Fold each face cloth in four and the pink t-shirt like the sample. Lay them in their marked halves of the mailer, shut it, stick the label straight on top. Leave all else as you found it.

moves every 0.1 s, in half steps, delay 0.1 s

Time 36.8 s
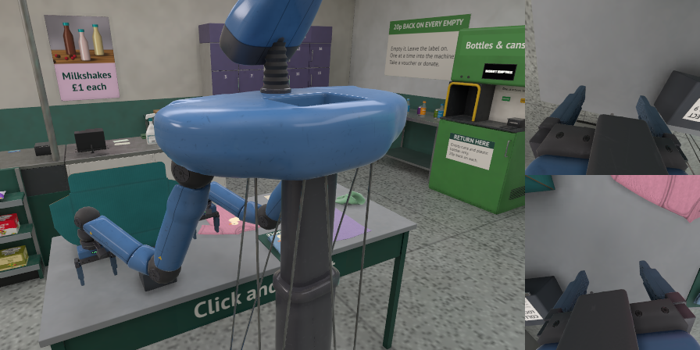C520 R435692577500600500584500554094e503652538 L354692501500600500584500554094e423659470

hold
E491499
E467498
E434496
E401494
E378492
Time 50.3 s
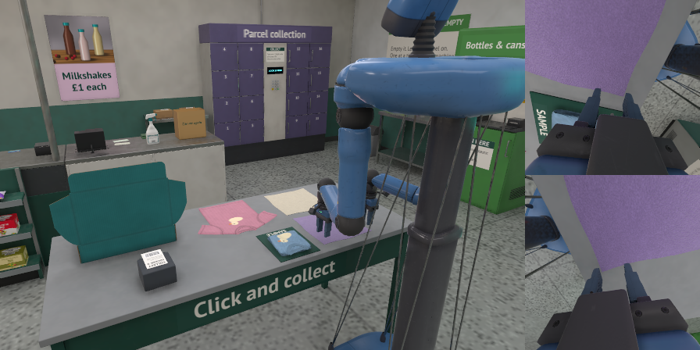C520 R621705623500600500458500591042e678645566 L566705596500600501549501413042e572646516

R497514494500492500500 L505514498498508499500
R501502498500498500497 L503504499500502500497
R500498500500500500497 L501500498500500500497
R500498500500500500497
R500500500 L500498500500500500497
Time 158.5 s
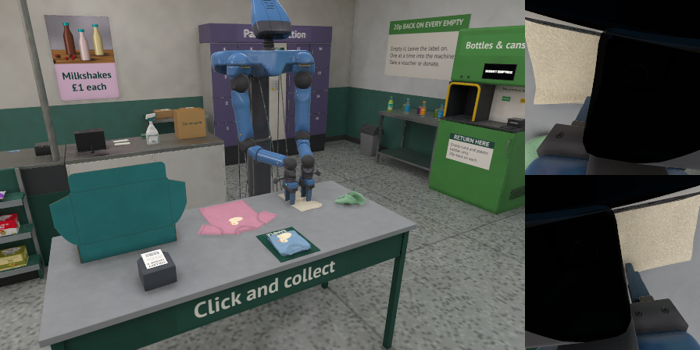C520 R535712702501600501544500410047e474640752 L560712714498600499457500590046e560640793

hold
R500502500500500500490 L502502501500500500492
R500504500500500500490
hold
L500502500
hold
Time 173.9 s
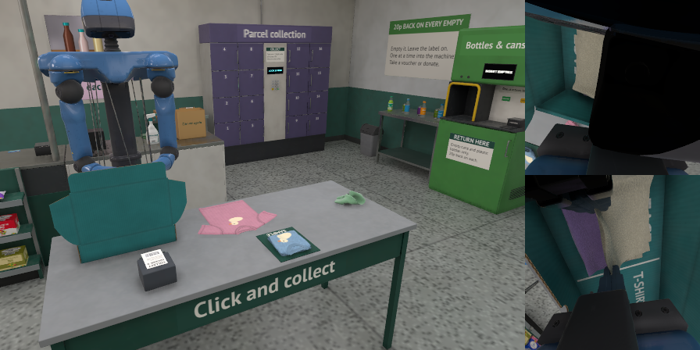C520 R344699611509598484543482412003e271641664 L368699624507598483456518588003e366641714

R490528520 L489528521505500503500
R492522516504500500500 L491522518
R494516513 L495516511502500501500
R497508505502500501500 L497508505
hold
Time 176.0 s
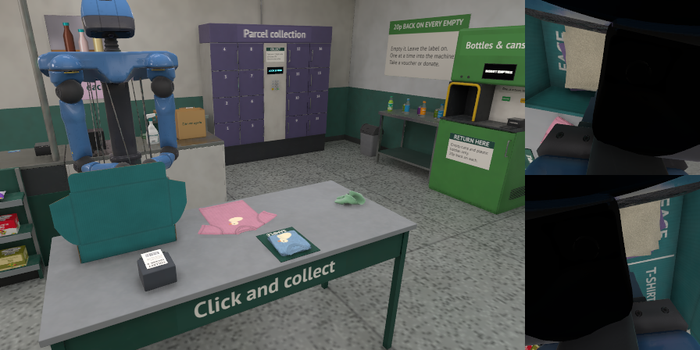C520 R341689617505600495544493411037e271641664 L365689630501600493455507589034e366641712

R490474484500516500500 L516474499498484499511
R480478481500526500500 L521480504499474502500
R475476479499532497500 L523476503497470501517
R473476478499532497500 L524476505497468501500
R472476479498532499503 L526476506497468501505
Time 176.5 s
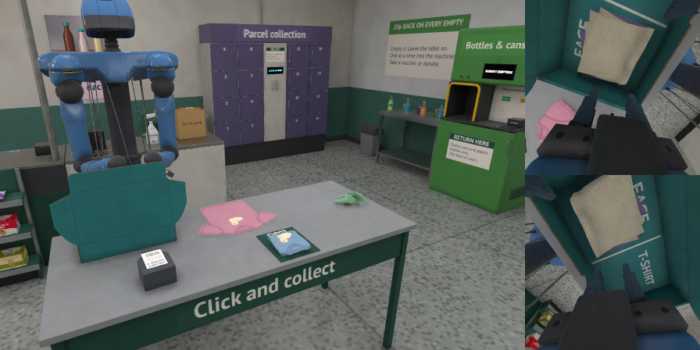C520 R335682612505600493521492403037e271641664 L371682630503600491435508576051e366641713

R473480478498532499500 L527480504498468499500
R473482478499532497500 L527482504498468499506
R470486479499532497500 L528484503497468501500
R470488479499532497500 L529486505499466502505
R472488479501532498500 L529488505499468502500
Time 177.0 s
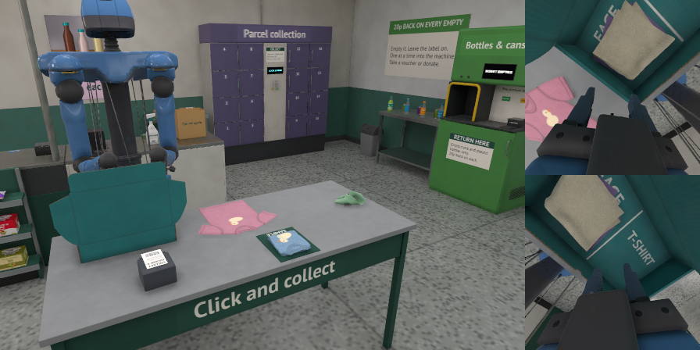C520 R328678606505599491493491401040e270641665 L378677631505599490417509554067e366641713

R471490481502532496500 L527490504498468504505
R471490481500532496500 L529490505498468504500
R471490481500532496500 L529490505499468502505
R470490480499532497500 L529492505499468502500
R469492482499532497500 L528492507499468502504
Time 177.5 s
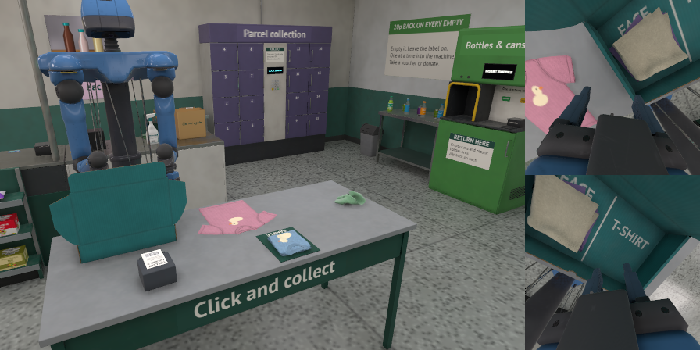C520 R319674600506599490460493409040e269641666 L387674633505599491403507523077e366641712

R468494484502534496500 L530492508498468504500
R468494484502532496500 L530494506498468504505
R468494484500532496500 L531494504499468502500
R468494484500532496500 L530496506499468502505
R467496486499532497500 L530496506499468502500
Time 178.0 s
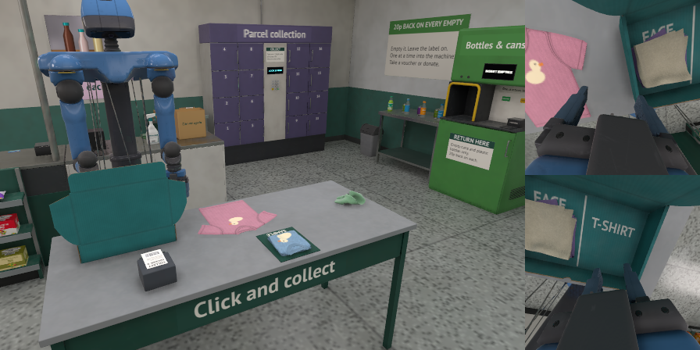C520 R310673596507599489433496426040e268641667 L395673634505599491400504491091e367641711

R469498487501532498500 L530496506499468502500
R475498488501524498500 L524498505499474502500
R484498492499516497500 L516500504499484502500
R491500496 L508500502500492500500
R498500499500502500500 L502500501500498500500
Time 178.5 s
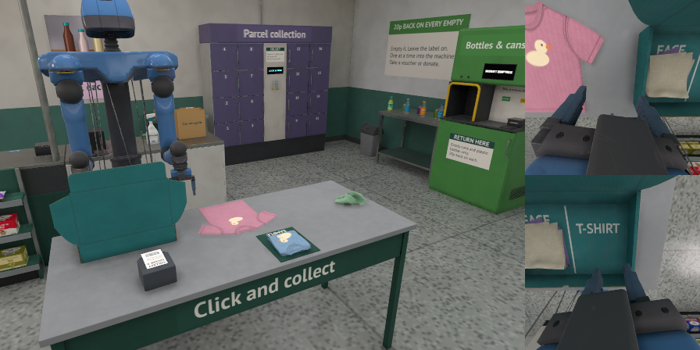C520 R304673593506599487420498440040e268641668 L401672635505599491404502471091e368641710

hold
hold
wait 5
B500501500
B500504500
B500507500
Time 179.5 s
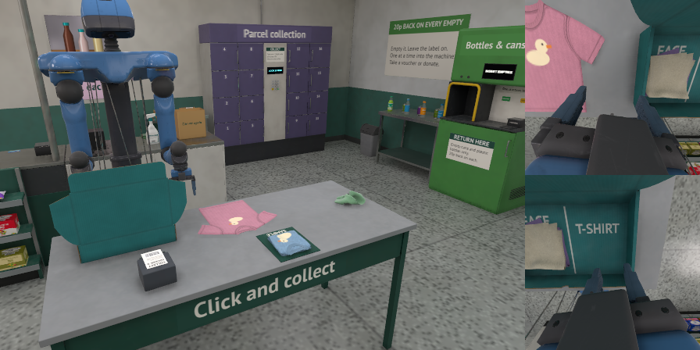C520 R305673593506599488420498440040e269641669 L401672636505599491404502472091e368641710

B500511500
B500515500
B500519500
B501522500
B501525500
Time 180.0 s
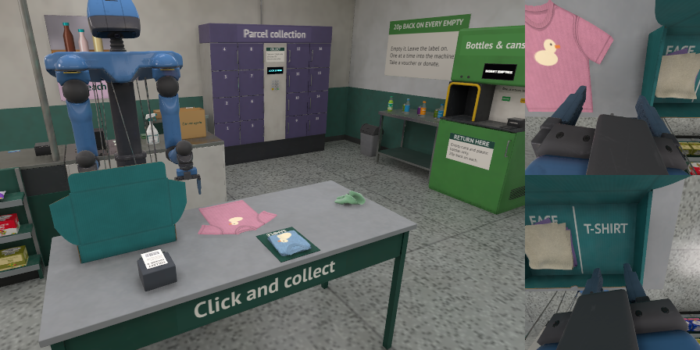C520 R313673597506599488420498440040e277641672 L409672640505599491404502472091e376641714

B501528500
B500532500
B500535500
R502498501 B500538500
B501541500
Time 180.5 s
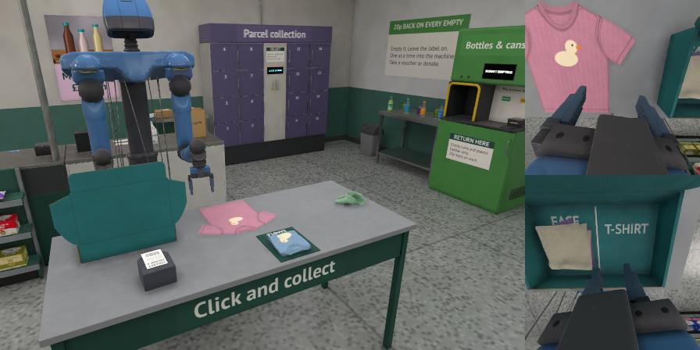C520 R329673605506599488420498440040e293641680 L425672647505599491404502472091e393641722

B501544500
B501547500
B501549500
B501551500
B501553500
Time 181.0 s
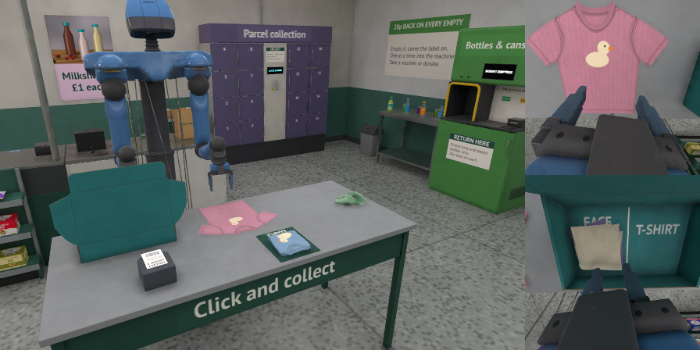C520 R353673616506599488420498440040e317641691 L449673659505599491404502472091e416641733

B501555500
B501557500
B501558500
B501560500
B501561500
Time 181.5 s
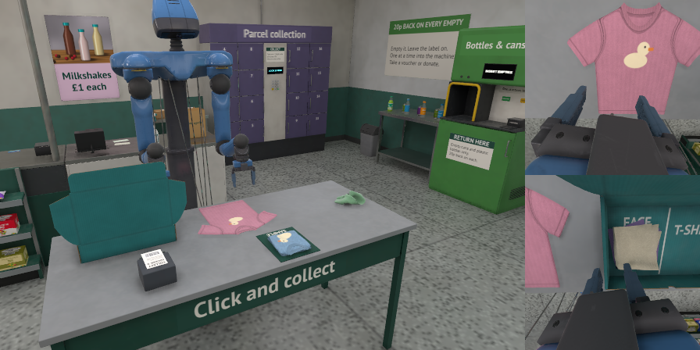C520 R382673630506599488420498440040e346641705 L478672672505599491404502472091e445641747

B501562500
B501562500
B501562500
B501563500
B501563500
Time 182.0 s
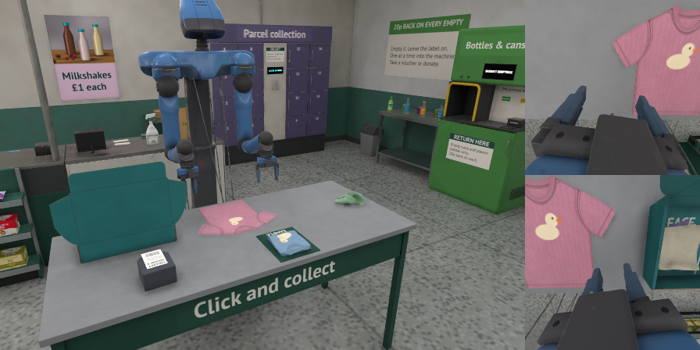C520 R414672645506599488420498440040e377641720 L510672688505599491404502472091e477641762

B501563500
B501562500
B501562500
B501561499
B501560499
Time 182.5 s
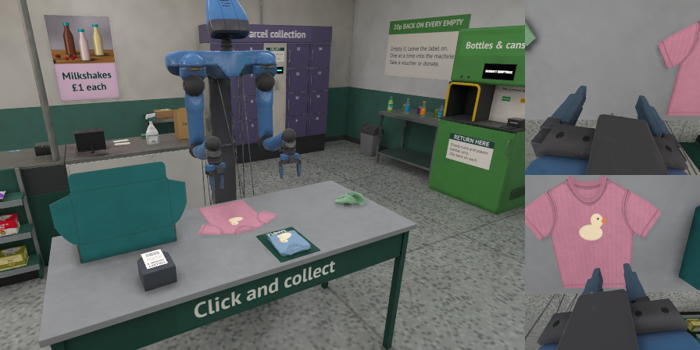C520 R442672659506599488420497440040e402641732 L538673701505599491404502472091e502641774

B501558500
B501557501
B501555500
B500553500
B500551500
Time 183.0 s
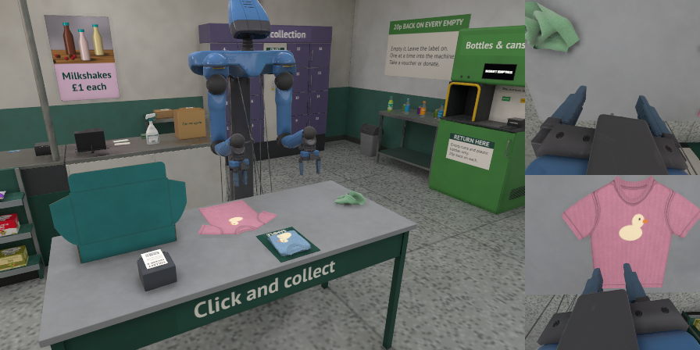C520 R473672674506599488420497440040e437641749 L569673716505599491404502472091e536641790

B501549500
B501547500
B501544500
B501541500
B501538500
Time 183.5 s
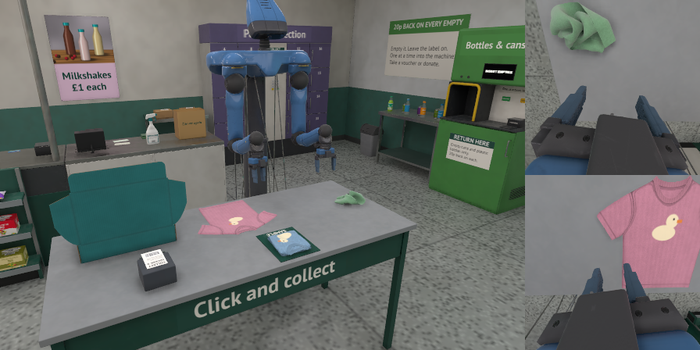C520 R496672685506599487420497440040e460641760 L592673727505599491404502472091e559641801

B500535500
B500532500
B500529500
B501525500
B501522500
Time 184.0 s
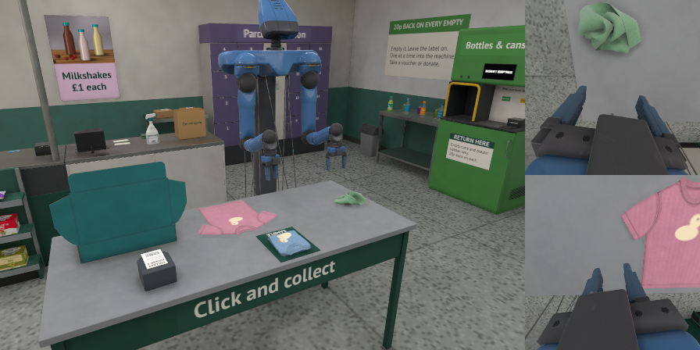C520 R511672692506599487420497440040e473641766 L607673734505599491404502472091e572641808

B500518500
B500515500
B500511500
B500507500
B500504500
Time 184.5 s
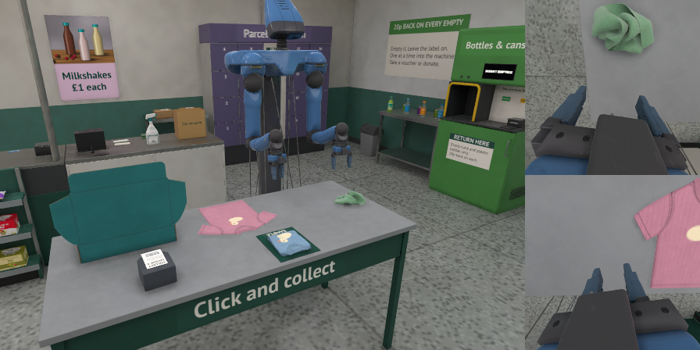C520 R519672695506599487420497440040e482641771 L615673738504599491404502472091e581641812

hold
hold
hold
hold
hold
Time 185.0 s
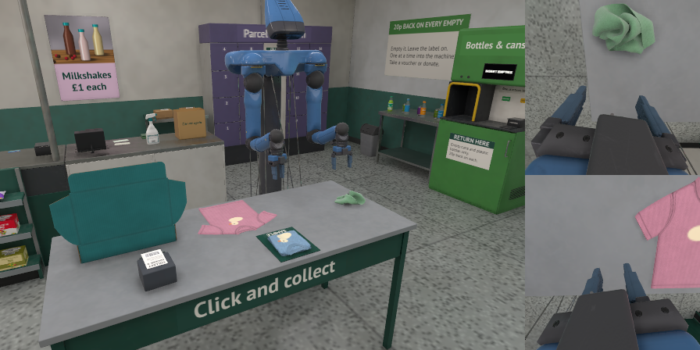C520 R519673695506599488420498440040e482641771 L615673738505599491404502472091e582641812

L501500498
L504508482500498500500
L511516461500494500500
L516522441499492502500
L519528431499490502500
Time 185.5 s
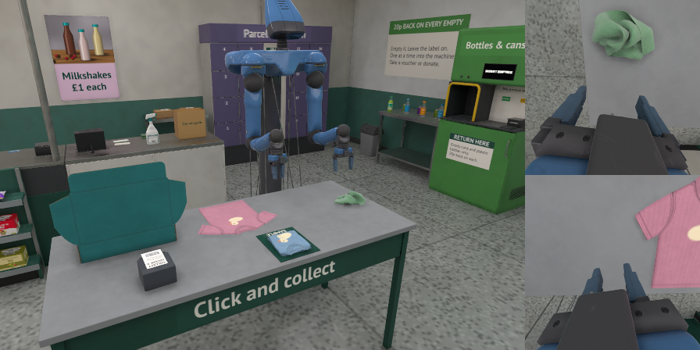C520 R519672696506599487420498440040e482641771 L617676730504600491405501468091e585641806

L519530427500488500500
L519528427498488499500
L520528427497490501500
L519528431499490502500
L514522444499492502500
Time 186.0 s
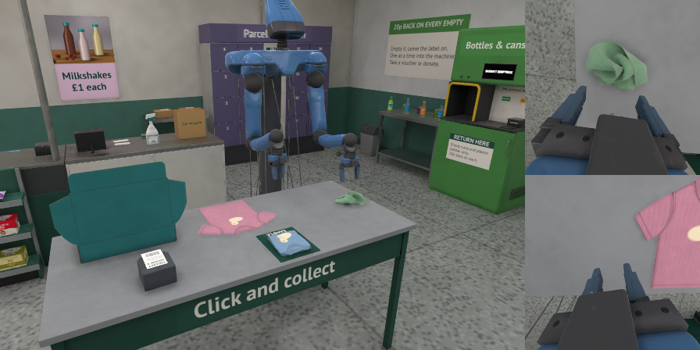C520 R519672695506599487420498440040e482641771 L622684710504600492409500458091e591636789

L510514462498494499500
L505506480
hold
hold
hold
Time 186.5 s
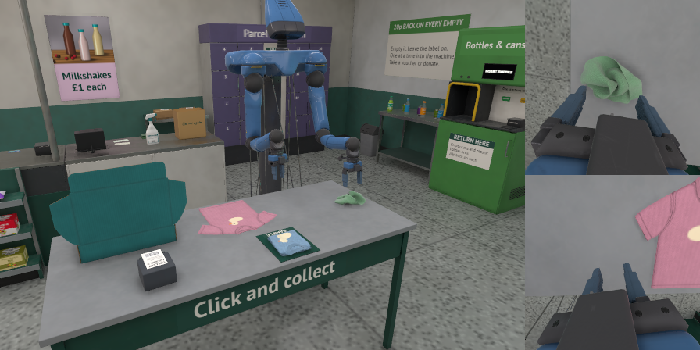C520 R519673695506599488420498440040e482641771 L624686705505599491410500456091e592635784

L496500500500508500500
L492500498500518500495
L490500497503524499500
L488500496503528499490
L487502496503532499500
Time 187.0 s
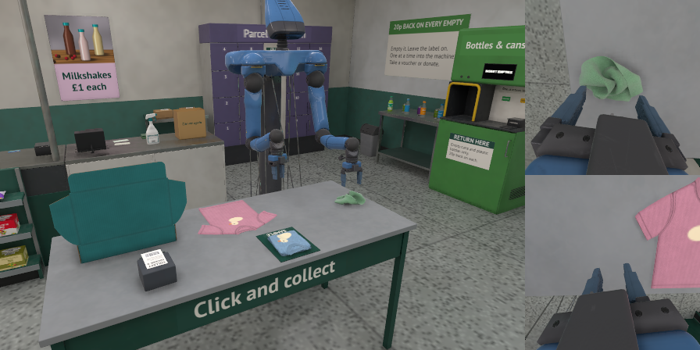C520 R519673695506599488420498440040e482641771 L622686704504600491405501469091e592635784

L486504497503532499485
L486504497503532499500
L486504497500532500496
L486504497500530500500
L487506498503530499495
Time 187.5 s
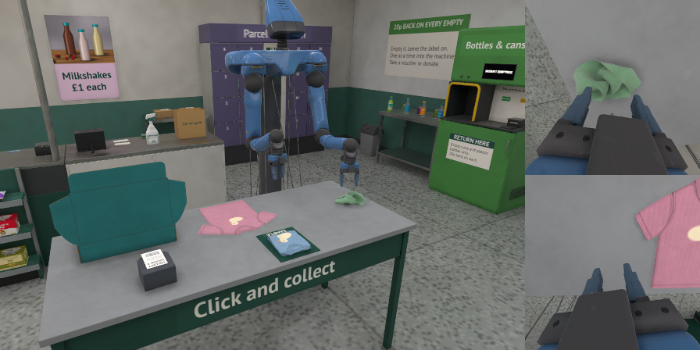C520 R519673695506599488420498440040e482641771 L618688703502600492400502502072e591635784

L488506496503532499500
L487506498503532499495
L487508498503530499500
L487508498503530499495
L487508498501532498500
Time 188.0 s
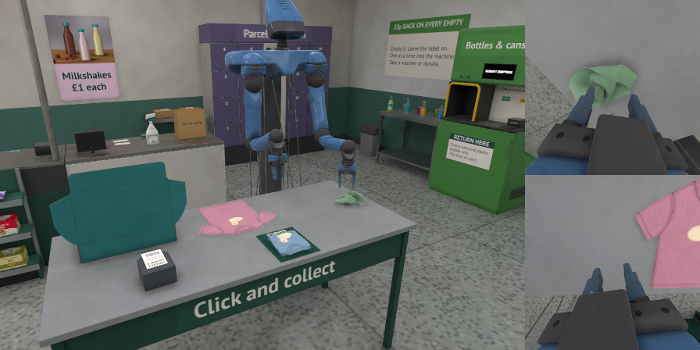C520 R519673695506599488420498440040e482641771 L615690703501600494404503529057e591634782

L487508498501532498496
L488510501503530499500
L489510499503530499495
L487510498503532499500
L487512498503532499495
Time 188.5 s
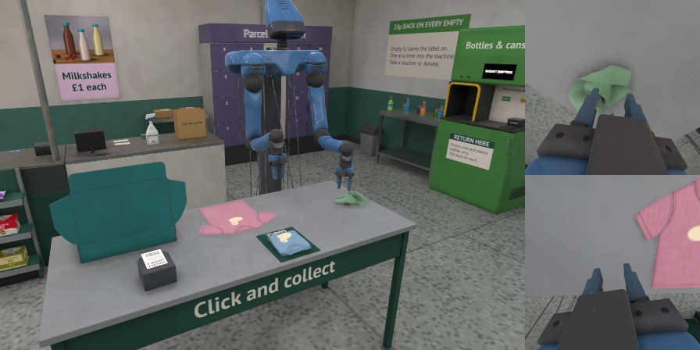C520 R519672695506599488420498440040e482641771 L611692702501600496418503557048e590634782

L489512499501530498500
L488512501501530498495
L488512501503532499500
L488512501503532499497
L489512499502530501500
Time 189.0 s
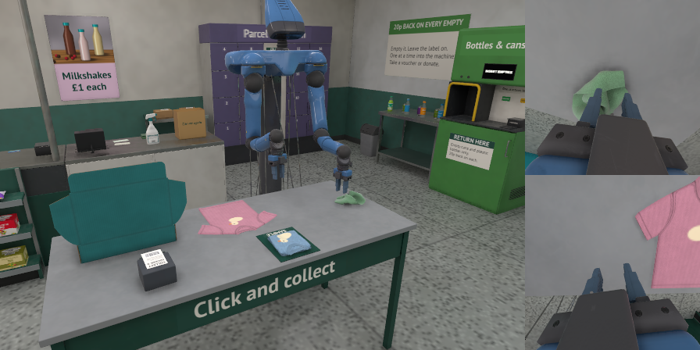C520 R519672695506599488420498440040e482641771 L608696702501600498439502579035e589634781

L489516499502530501500
L489518499500532500500
L488522501500532500497
L487526503502530501500
L488528501502530501500
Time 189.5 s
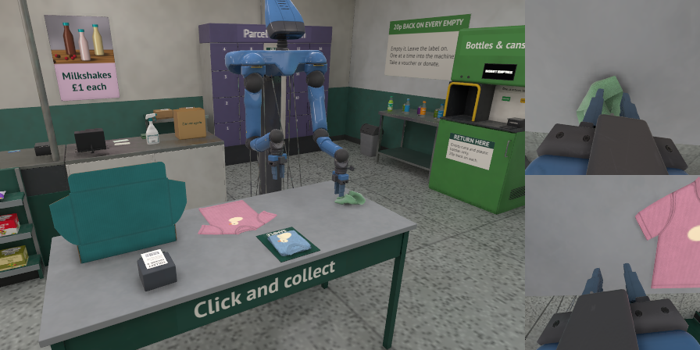C520 R519673695506599488420498440040e482641771 L605701702500600499465501594032e588634780

L493522501500524500500
L496516500500516500500
L497518501
L499522502500502500500
L499520502
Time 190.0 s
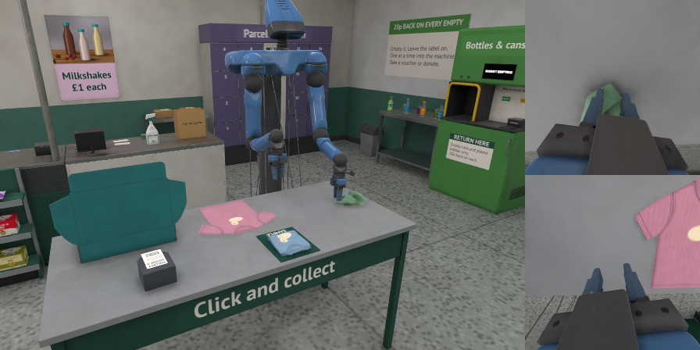C520 R519672695506599488420498440040e482641771 L603708702500600500481500598032e588633779

L500516500
L500514500500500500497
L500510500500500500509
hold
L500500500
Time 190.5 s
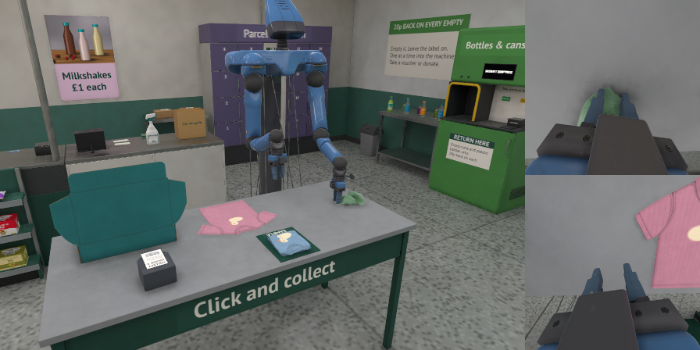C520 R519673695506599488420498440040e482641771 L603712702500600500481500598030e588633778

hold
hold
hold
hold
L500500500500500500494
L500502500
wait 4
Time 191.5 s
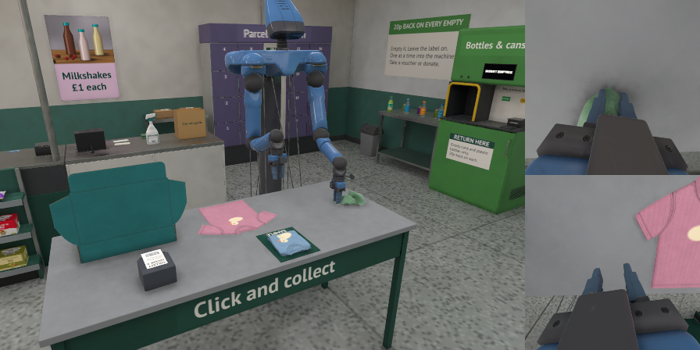C520 R519672695506599488420498440040e482641771 L603712702500600500481500598025e588633778

L501500503500500500494
L500500504
L499502506500500500494
L499502506
L498502508500500500494
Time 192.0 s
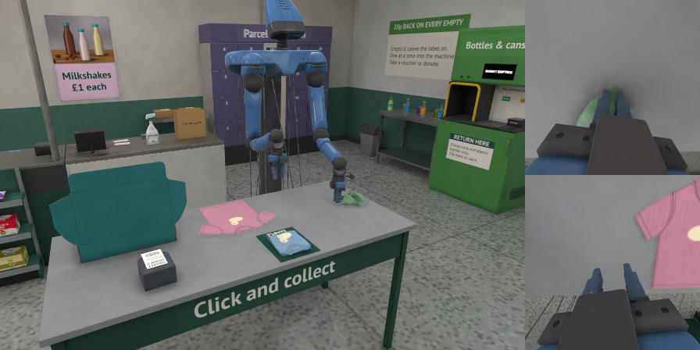C520 R519672695506599488420498440040e482641771 L603712703500600500481500598014e588633779

L498502508
L498502508502500501495
L498502508
L499502506
L499502506
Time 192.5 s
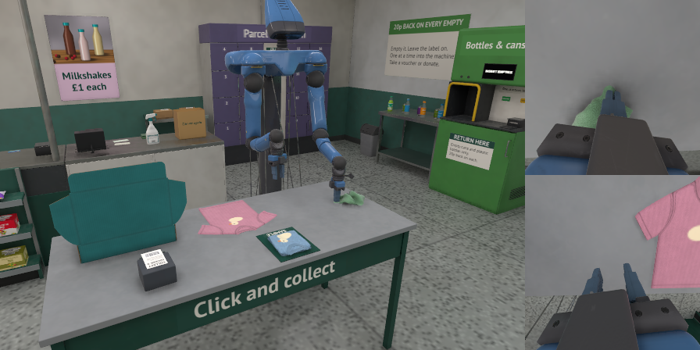C520 R519673695506599488420498440040e482641771 L603712705500600500481500598001e587634781

hold
L498502504
hold
hold
hold
R496500498 L499480502498496499500
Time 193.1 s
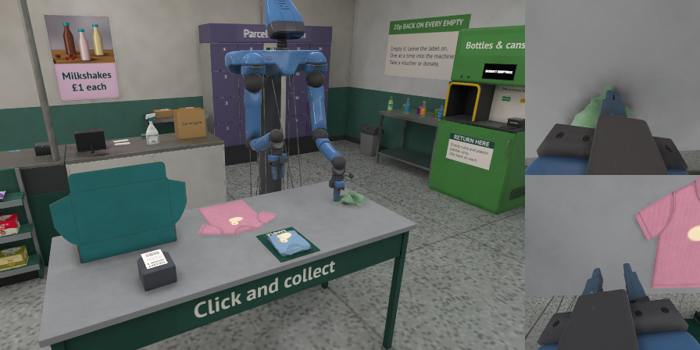C520 R519672695506599488420498440040e482641771 L603712706500600500481500598001e587634782

R493500496500498500500 L500454500496494498500
R488500496500496500500 L500430500496492498500
R485502495500496500500 L498416499495492497500
R483502494499496502500 L496412498492490498500
R483502494499496502500 L496412496487490498500
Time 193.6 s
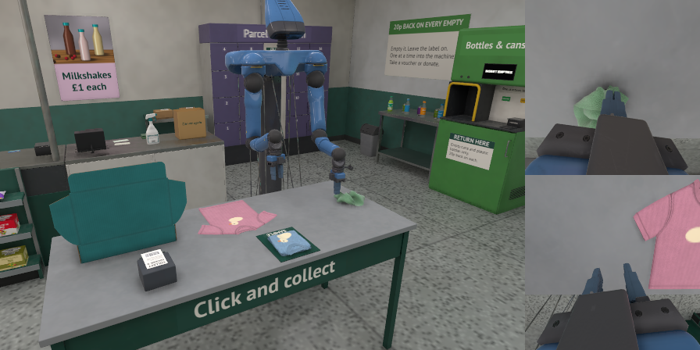C520 R516673694507599488421498439040e482641771 L602698706502600497475504597001e586636786

R486502493 L490414493484490496500
R486502493500496500500 L483416489479490496500
R485500495 L475416488477490497500
R485500495499496502500 L469414487477490497500
R483502494499496502500 L465414485477490497500
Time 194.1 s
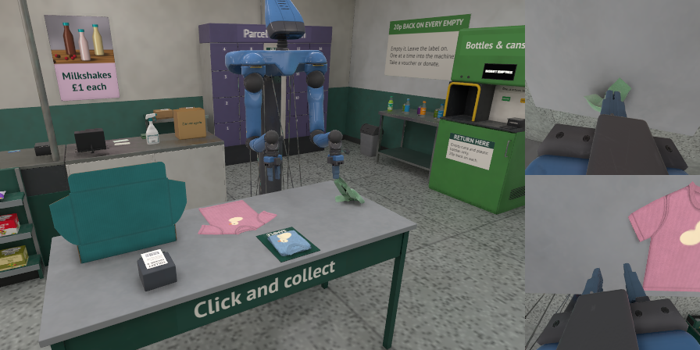C520 R512673692506599488423497436040e483641771 L598671703506597478465523591001e583638792

R483502494500496500500 L464416482475490497500
R486502493500496500500 L464418482475490497500
R486502493499496502500 L466418483477492497500
R485502495499496502500 L469416482477494497500
R485502495 L467416481478498496500
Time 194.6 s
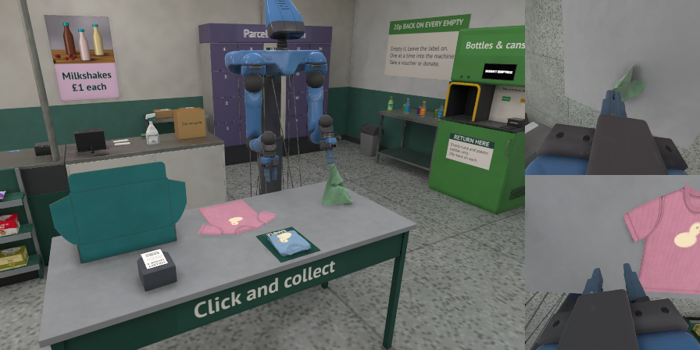C520 R507674690506599487426496433040e483641771 L588648699511589457459544580001e580638791

R486500493500496500500 L467416481479500494500
R484500492500496500500 L467416481479500494500
R483502494500496500500 L467418481476500495500
R485502495499496502500 L466416479476500495500
R486502493499496502500 L466416479479500494500
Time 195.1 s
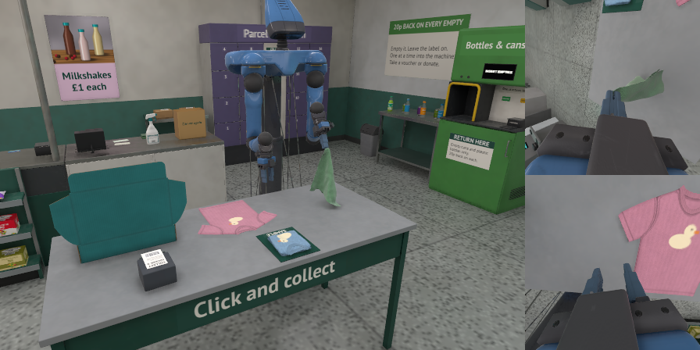C520 R503675689506599488429496430040e483641770 L579625693516577439461562568001e576636784

R487502494 L466420479479500494500
R488500496500498500500 L472438484482500496500
R490500497 L481456488487502498500
R496500498 L489478495494502499500
L498494499
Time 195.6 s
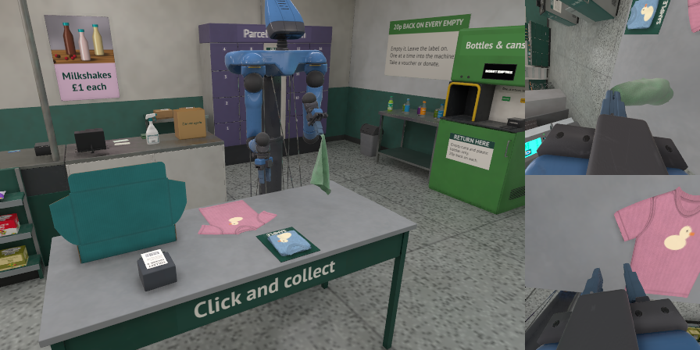C520 R500675687506599488430495429040e484641770 L571608689518566427464573558001e572633778

hold
hold
hold
hold
hold
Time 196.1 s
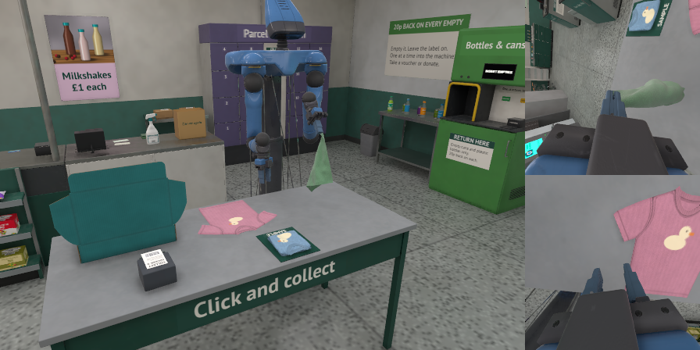C520 R500675687506599488430495429040e484641770 L572608689518566427464574558001e572633778

hold
hold
hold
hold
hold
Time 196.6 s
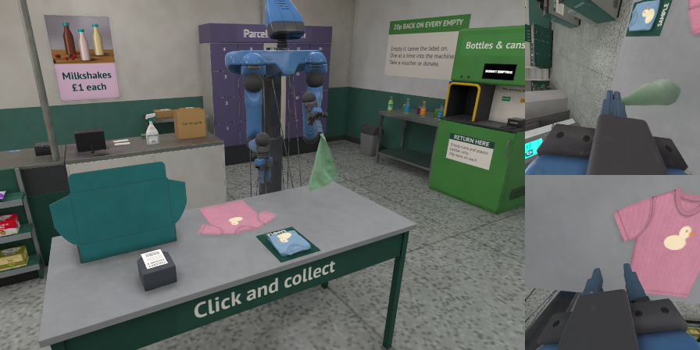C520 R500675687506599488430495429040e484641770 L572608689518566427464574558001e572633778

hold
hold
hold
hold
hold
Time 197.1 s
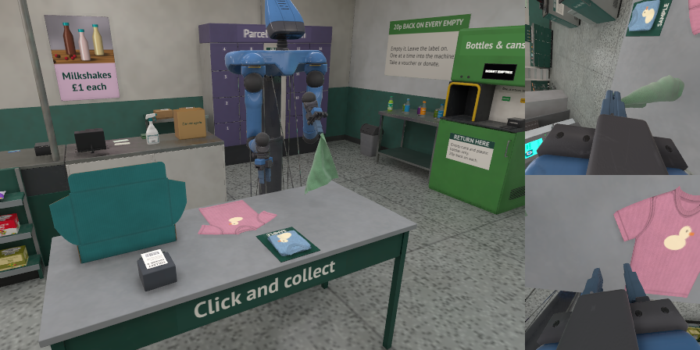C520 R500675687506599488430495429040e484641770 L571608689518566427464574558001e572633778

hold
hold
hold
hold
hold
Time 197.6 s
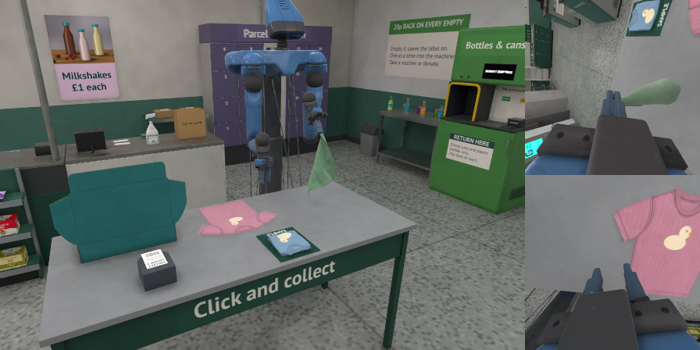C520 R500675687506599488430495429040e484641770 L571608689518566427464574558001e572633778

hold
hold
hold
hold
hold
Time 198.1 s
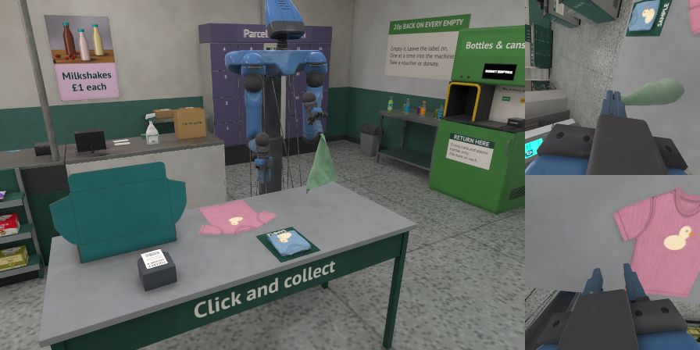C520 R500675687506599488430495429040e484641770 L572608689518566427464574558001e572633778

hold
hold
hold
hold
hold
